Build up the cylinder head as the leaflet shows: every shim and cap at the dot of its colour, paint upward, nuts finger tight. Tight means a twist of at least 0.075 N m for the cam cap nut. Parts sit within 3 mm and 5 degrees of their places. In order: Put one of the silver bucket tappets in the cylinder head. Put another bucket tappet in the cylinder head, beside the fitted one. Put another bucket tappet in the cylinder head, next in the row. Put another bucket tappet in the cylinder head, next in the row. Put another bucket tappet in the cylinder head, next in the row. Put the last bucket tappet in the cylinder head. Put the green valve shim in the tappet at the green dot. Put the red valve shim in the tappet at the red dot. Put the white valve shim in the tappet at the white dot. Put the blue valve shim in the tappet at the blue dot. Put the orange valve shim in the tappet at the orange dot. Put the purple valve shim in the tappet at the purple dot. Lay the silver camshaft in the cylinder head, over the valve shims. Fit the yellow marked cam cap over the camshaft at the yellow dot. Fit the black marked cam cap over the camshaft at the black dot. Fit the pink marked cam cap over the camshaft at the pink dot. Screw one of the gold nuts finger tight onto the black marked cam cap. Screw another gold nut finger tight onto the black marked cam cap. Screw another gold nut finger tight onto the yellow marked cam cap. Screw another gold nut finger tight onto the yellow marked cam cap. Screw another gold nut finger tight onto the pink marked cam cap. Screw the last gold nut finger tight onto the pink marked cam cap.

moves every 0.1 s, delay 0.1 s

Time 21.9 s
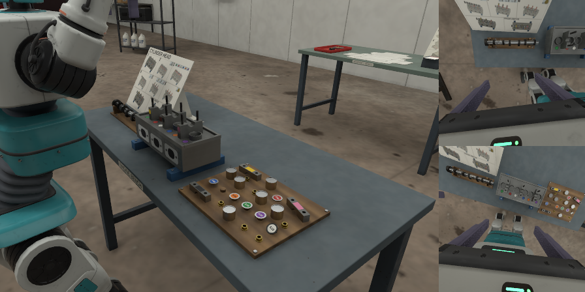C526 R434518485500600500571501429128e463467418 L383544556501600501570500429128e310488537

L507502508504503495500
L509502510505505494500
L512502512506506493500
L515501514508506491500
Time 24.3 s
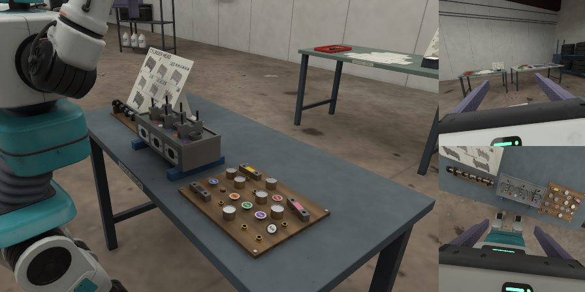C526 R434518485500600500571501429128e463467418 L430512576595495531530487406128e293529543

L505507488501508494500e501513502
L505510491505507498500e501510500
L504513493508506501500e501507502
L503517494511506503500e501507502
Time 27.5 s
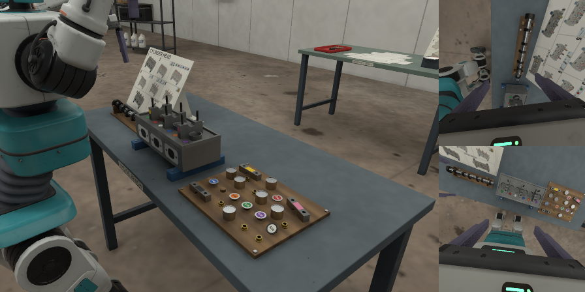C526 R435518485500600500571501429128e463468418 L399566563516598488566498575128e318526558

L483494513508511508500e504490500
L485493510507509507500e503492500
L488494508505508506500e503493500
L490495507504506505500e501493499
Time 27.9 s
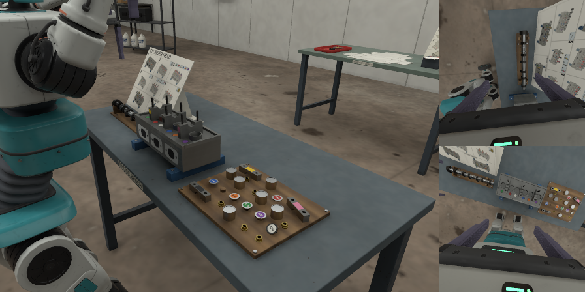C526 R434518485500600500571501429128e463467418 L392563568505600496577498564128e319522558

L492496506503505504500
L494497505502504503500
L496498503
L498499501501500501500
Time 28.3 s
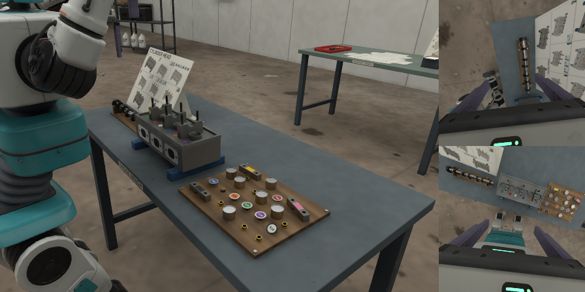C526 R434518485500600500571501429128e463468418 L389562570500600499581500559128e320521558

hold
hold
R501501500500501500460 L501501500500500500460
R506507498500504500460 L503508502500500500460
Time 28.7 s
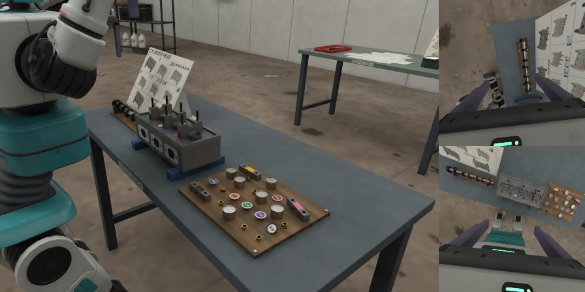C526 R435518485500600500570500429128e463468418 L389562570500600500580500559128e320521558

R513515495500508500460 L506517504500500500460
R522526492500514500500 L510529508
R528534490500518500460e516505481 L513539511500500500460
R532539489500521500460e516506480 L515544512500500500460
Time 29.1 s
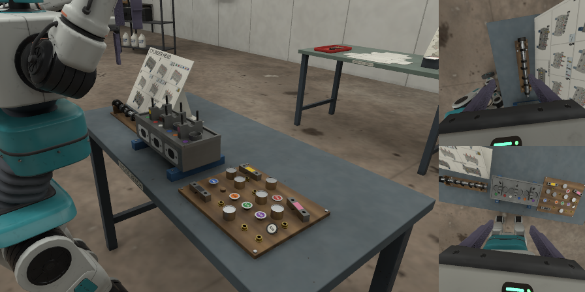C526 R443529482500600500555501416084e469469412 L393574573499600500580501560077e322524559

R534541488500522500460e516508481 L516546512500500499468
R535541488500522500475e522514484 L515548512
R534541488500522500500e526518487 L515548513
R534541488500523500500e523518488 L515545513
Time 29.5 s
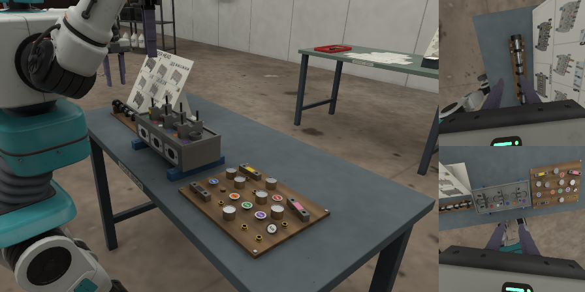C526 R457545478500600500528501404039e476473406 L399592578500600499580501560045e325528561

R535541488500523500500e524521488 L514540511
R534541488500522500500e522521489 L511530508
R534541488500522499500e521523489 L507520505
R534541488500522499500e521527489 L503509503
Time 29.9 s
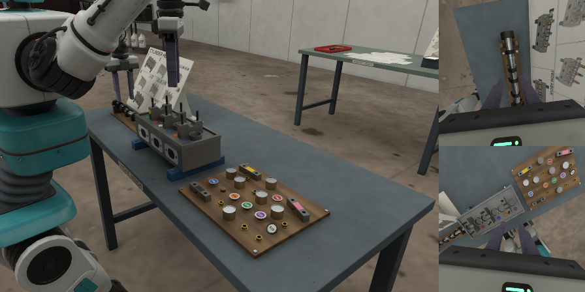C526 R474565472499600500489500401039e489485399 L404609582500600499580500559045e333534562

R534541488500522500500e523533489 L501502501
R534541488500522500500e525540487
R535541488500522499500e522541487
R535541488500522499500e515534488
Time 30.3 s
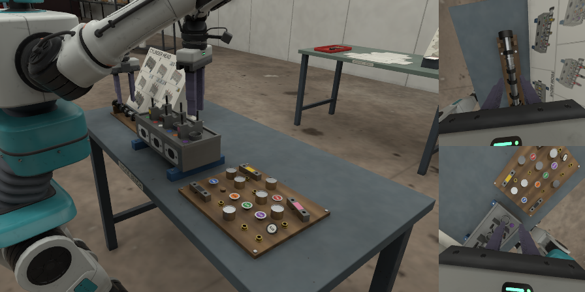C526 R489584467499600500456500410039e499501394 L405609582500600500580500559045e333534562

R534541489500523499500e512532489
R534541489500523499500e511534489
R534541489500521499500e508530490
R528542490500518499500e506525495
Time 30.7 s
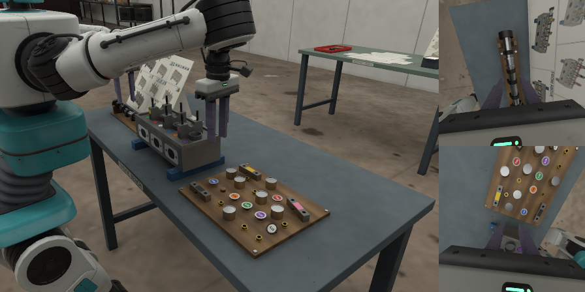C526 R504602462499600500428499430039e504516389 L405609583500600500580500560045e333534562

R520541493500513499500e505523499
R512533496500507499500e504521500
R505523499501503500500e502513500
R501511500501501500500e501506502
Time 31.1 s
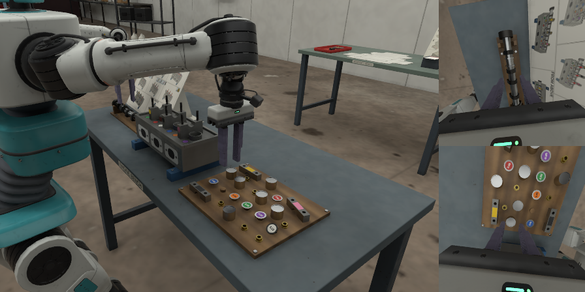C526 R510617459499600500419500441039e506524389 L405609583500600500580500560045e333534562

hold
hold
R500500500
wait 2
R502505500
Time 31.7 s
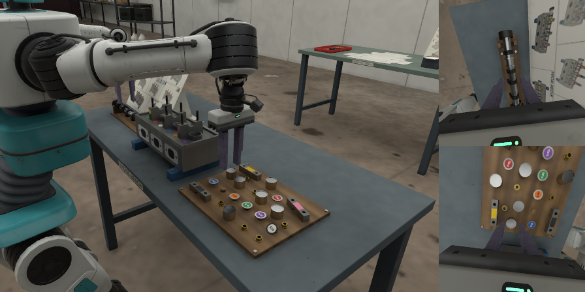C526 R510618459500600500419500441039e506524389 L405609583500600500580500560045e333534562

R503511499
R503513499
R501510500
R500506500
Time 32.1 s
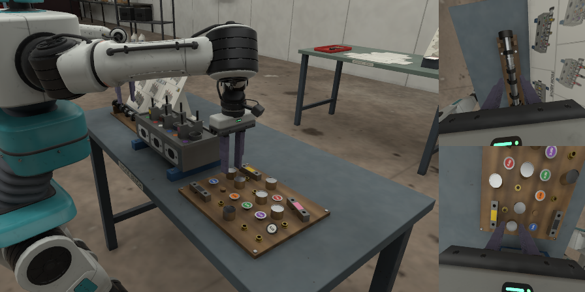C526 R511622459500600500419500441039e506526390 L405609583500600500580500560045e333534562

R500502500500500499500
hold
R500500500500500500462
hold
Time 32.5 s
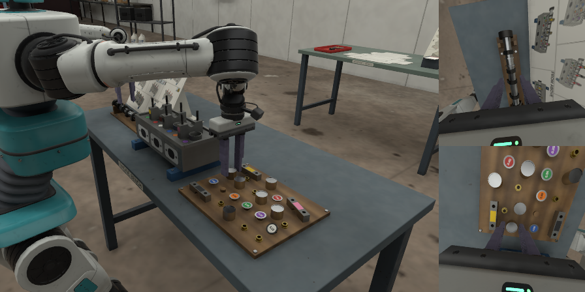C526 R511623459500600500420500441039e506527390 L405609583500600500580500560045e333534562

hold
hold
hold
hold
R500490500
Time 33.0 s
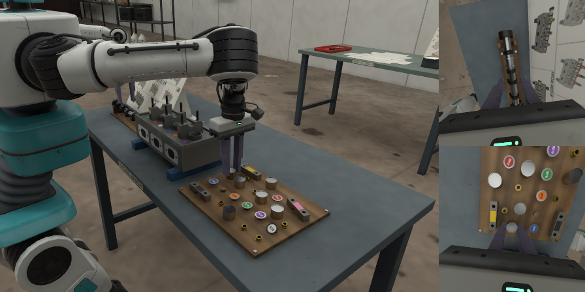C526 R511623459500600500420500441030e506527390 L405609583500600500580500560045e333534562

R500479500
R498466503
R494456506
R488452512e497479504
